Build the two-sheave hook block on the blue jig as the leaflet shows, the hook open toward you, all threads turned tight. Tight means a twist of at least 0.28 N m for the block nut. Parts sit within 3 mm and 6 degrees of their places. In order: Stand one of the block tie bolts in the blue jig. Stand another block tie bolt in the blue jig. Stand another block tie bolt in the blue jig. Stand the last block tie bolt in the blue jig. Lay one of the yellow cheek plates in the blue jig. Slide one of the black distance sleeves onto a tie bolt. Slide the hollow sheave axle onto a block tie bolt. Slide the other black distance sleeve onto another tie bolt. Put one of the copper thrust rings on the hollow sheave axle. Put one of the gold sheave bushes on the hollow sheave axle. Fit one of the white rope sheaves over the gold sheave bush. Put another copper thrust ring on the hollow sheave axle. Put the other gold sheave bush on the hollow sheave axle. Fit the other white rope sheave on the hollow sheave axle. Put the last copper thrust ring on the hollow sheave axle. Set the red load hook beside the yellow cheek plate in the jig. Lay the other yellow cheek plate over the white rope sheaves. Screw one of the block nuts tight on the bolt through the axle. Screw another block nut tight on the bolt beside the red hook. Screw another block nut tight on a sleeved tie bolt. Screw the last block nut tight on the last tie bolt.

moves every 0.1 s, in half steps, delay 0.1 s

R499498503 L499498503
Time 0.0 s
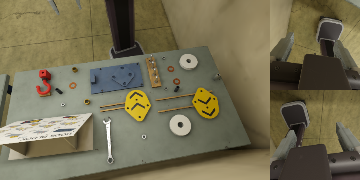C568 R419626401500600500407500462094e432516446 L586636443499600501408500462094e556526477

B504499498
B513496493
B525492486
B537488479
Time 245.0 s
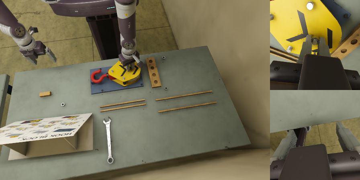C568 R375672359500600500401500484094e381547373 L491684358500600500587500549018e492558368

L502498499500494500511
L503498501500480500500
L503498501498442501500
L501500502498404501500
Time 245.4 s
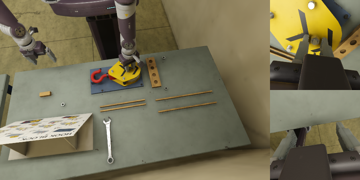C568 R376672359500600500401500484094e381547373 L491684358500600500584500555029e492557367

L499498503498388501500
L499498503501382502500
L501498502501382502500
L502500504501386502500
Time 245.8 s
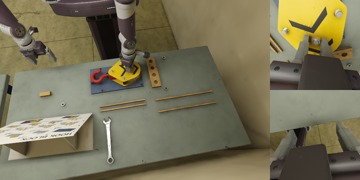C568 R375672360500600500401500484094e381547373 L491684358500600500511501599029e491557367

L502500504499384503500
L502500504499384503500
L502500504501384502500
L500498504501384502500
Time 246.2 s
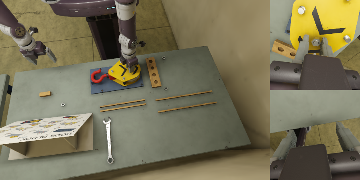C568 R376672359500600500401500484094e381547373 L491684358500600499440500580029e492558368

L500498504501386502500
L499500503501386502500
L501500502501388502500
L502500504498392501500
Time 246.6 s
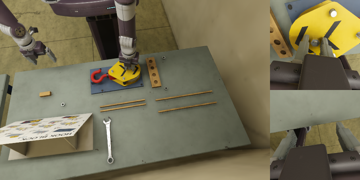C568 R376672359500600500401500484094e381547373 L491684358500600500400500496029e491557366

L502498504499392503500
L499498503499388503500
L498498501499384503500
L501498502501386502500
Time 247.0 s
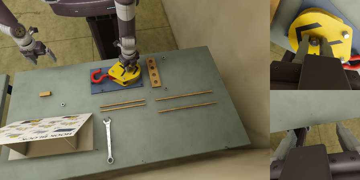C568 R376672359500600500401500484094e381547373 L491684358500600499435499424029e491558368

L502498499501384502500
L500500500499384503500
L500498500499384503500
L502498504501384502500
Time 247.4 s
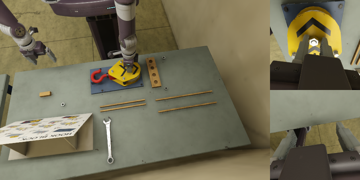C568 R376672359500600500401500484094e381547373 L491684358500600499516499401029e491558368

L502498504501386502500
L501500502500388500500
L501498502498424501500
L501498502500468500500
